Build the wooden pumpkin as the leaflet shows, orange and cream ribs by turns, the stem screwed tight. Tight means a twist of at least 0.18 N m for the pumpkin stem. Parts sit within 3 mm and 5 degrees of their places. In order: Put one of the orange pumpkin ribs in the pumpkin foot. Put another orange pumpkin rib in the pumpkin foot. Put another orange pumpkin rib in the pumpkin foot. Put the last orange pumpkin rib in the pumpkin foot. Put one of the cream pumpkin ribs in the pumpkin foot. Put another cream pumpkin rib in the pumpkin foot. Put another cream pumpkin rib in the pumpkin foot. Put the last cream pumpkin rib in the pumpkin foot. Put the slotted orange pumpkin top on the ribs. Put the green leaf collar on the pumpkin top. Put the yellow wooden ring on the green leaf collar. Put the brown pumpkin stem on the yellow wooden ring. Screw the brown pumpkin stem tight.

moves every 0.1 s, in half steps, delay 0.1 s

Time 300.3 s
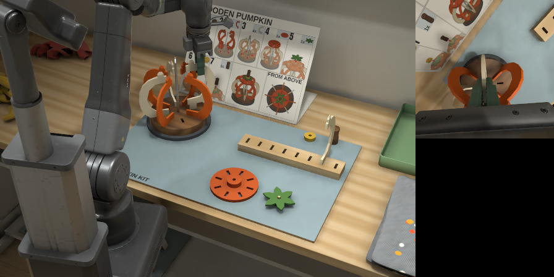C538 R489745641500600500531500405006e448644570

R500508497
R498510499
R498510499
R498508499
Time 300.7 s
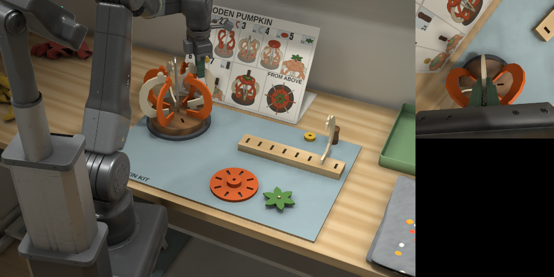C538 R489748641500600500531500405006e449644571

R500506497
R500508497
R498508499
R498508499
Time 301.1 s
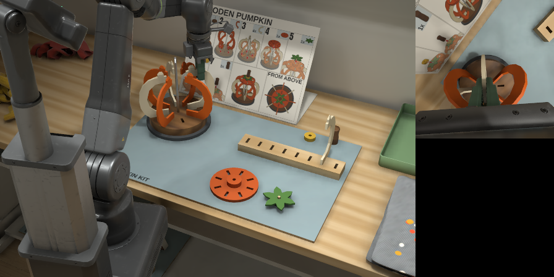C538 R490750641500600500531500405006e449644572

hold
hold
R500500497500500500519
hold
hold
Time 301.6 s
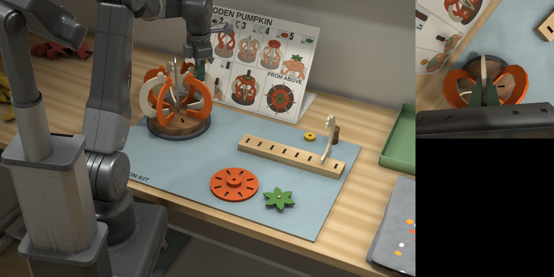C538 R489751641500600500531500405006e449645572

hold
R498498499
R498482499
R498460499
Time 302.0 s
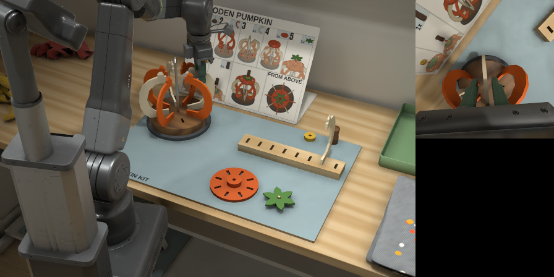C538 R490751641500600500531500405025e449645573

R504434495500496500500
R511416491500492500500
R538418475500486500500
R570432453499478502500
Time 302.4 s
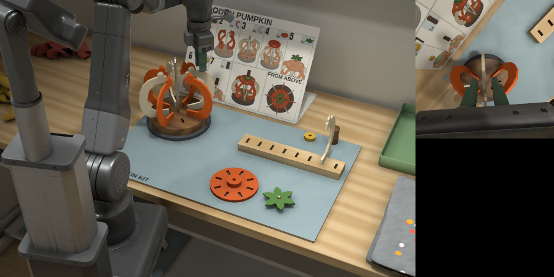C538 R491738641500600500534500406025e448642567

R594452441499476502500
R600470436499478502500
R602480435497478500500
R603486433498476499500
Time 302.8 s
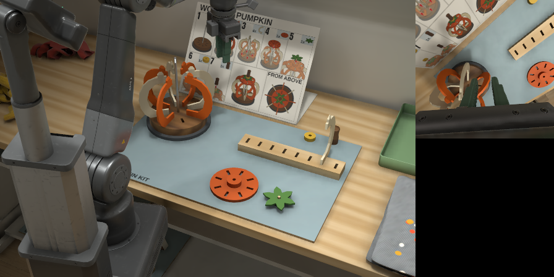C538 R509727629499600499549500413025e454640561

R603490433498476499500
R602492432497474500500
R602496435499474502500
R602502435499474502500
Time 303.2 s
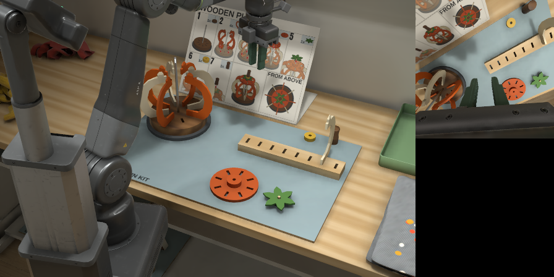C538 R532724615499600498565499424025e464642559

R602506435498474499500
R600508433498476499500
R600512433497478500500
R599520435497478500500
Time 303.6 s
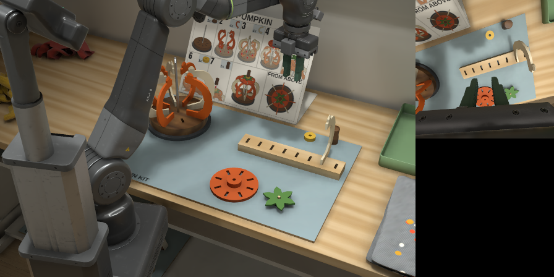C538 R555726600498600497578500438025e477648559

R590538443500478500500
R576556449500480500500
R550558467500484500500
R523550483498490499500
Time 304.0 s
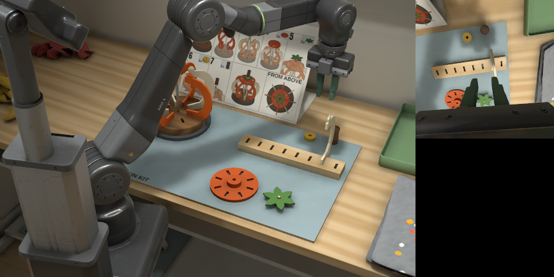C538 R576734588497600496587500451025e492657558

R505528494
hold
hold
hold
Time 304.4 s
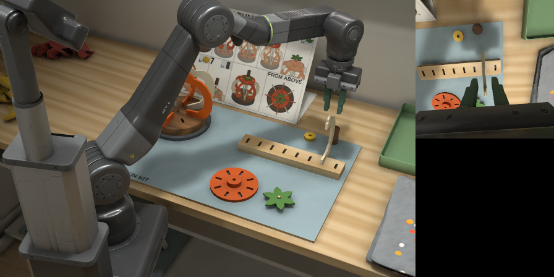C538 R579741586498600495589500455025e496660559

hold
hold
R496498499
hold
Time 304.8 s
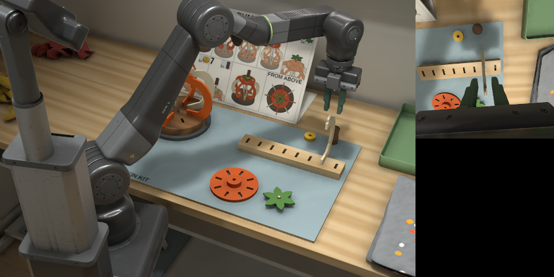C538 R579741586498600495589500455025e496659559

hold
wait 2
R497512497
R497528497
R497542497
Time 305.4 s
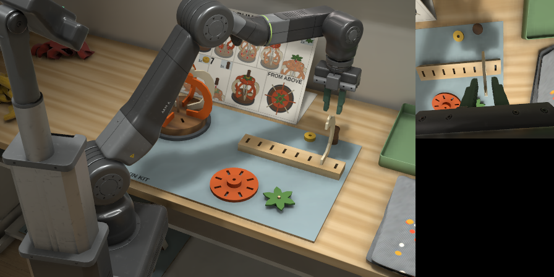C538 R579742586498600495589500455025e495659559

R497550497502500501500
R497542497
R497528497500500500476
R496512499
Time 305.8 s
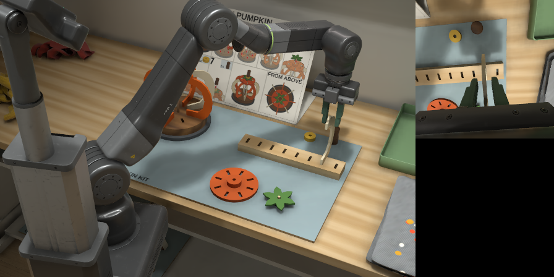C538 R579752585497600496589501455025e498662560

hold
hold
R498494499
R498480499
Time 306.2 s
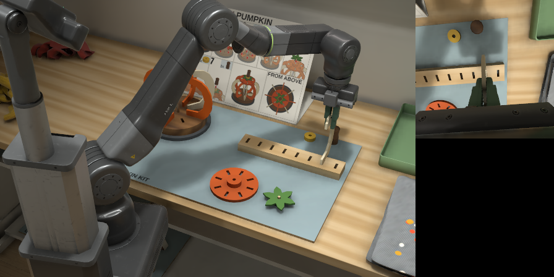C538 R579754585497600495589500455006e498662560

R498462499500502500500
R497448500500510500500
R490440502500520500500
R469430508500534497500
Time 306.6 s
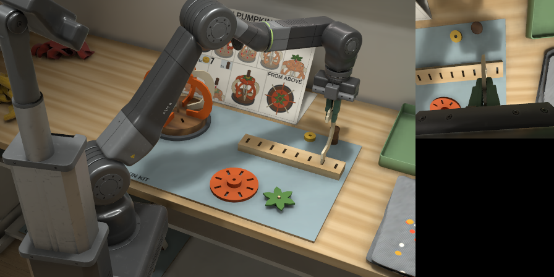C538 R579747586497600495588500452006e497661559

R444424515500548497500
R423430521500556497500
R411444523500558497500
R403456527500558497500
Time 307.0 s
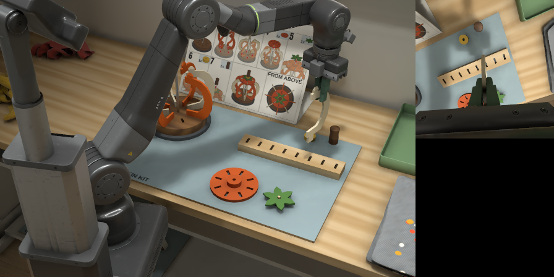C538 R568732589498600496567499426006e486652557

R398466528500558497500
R397476530501558498500
R397480530501558498500
R397484530501560498500
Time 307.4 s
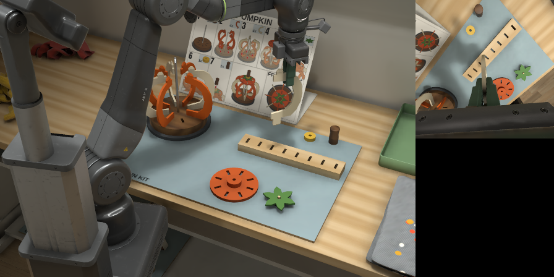C538 R546725595499600497529497404006e469642553

R396488531501560498500
R394494530501558498500
R394498530500558500500
R396502531501558498500
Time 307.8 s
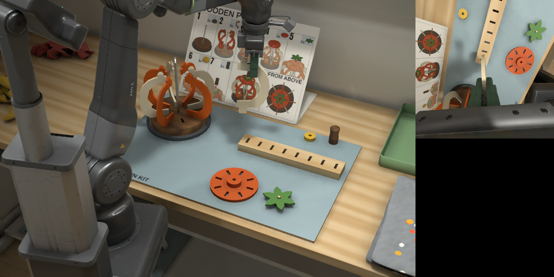C538 R524723602499600498485498401006e455637548

R397506530501558498500
R397510530501560498500
R400518532501560498500
R403532532503560500500
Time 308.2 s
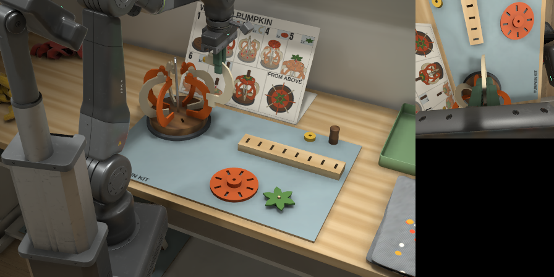C538 R501724609500600498443499418006e445634544

R410542530503560500500
R425558525502556501500
R445568521502550501500
R468558512502538501500
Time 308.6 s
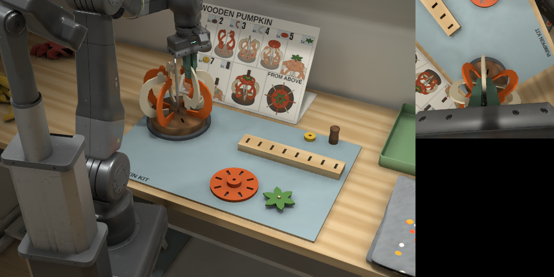C538 R482734616500600499414500450006e440634545

R485540505501524498500
R494520500501512498500
hold
hold
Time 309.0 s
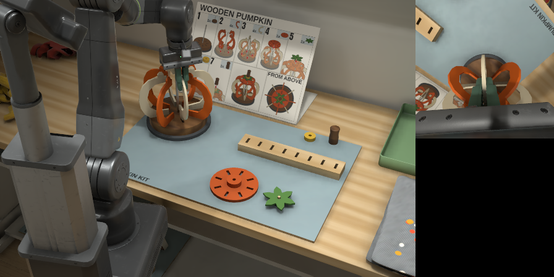C538 R477743618500600500405500468006e440635550

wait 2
R501498498
hold
R501500498
hold
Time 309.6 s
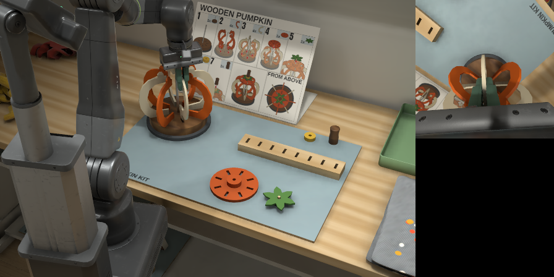C538 R478743618500600500405500468006e440635549

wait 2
R498502499
R498506499
R500508497500502500500
R500510497
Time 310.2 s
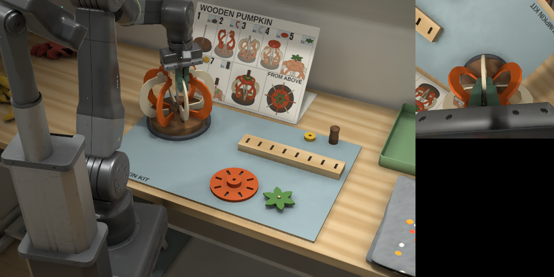C538 R478744618500600500405500468006e440635550

R500510500
R500508500
R500508497
R498508499
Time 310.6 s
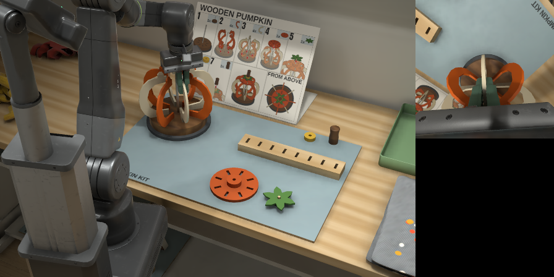C538 R478746618500600500405500469006e441635551

R498508499
R498508499
R500508497
R501508498
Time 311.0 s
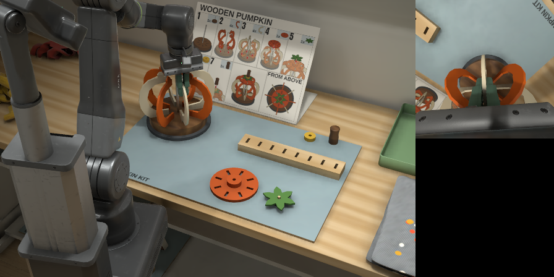C538 R478748618500600500405500469006e441636552

R500510500
R498510499
R498506499
R500502497
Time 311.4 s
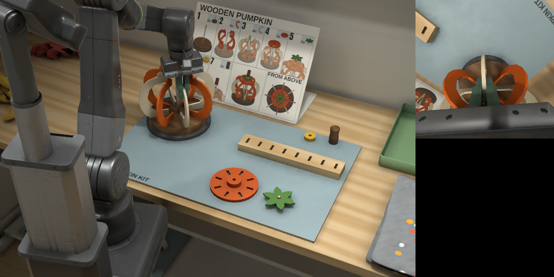C538 R478751618500600500405500469006e441636554

hold
hold
R498502499500500500519
hold
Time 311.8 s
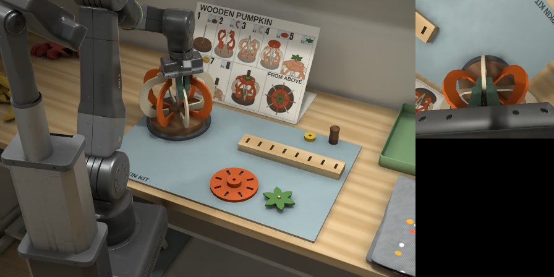C538 R478751618500600500405500469006e441636554

hold
hold
R498496499
R500480497
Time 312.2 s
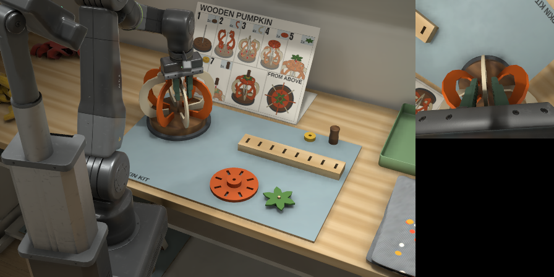C538 R478751618500600500405500469025e441636554

R501462498500498500500
R500450500500494500500
R498446499500486500540
R507440485500470500500
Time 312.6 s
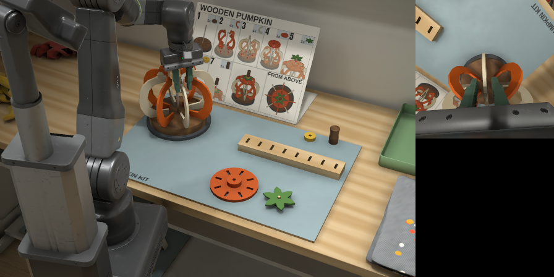C538 R478743618500600500406500466025e440635550

R520434467500452500500
R532444445500442500500
R542460430498436499500
R547480422498434499500
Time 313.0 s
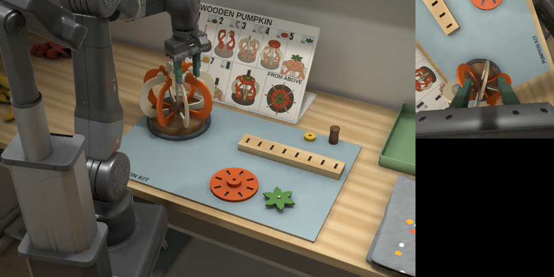C538 R483730609500600500425500434059e438632540

R548500420499434502500
R547518422499434502500
R546532426498434499500
R543540429498434499500
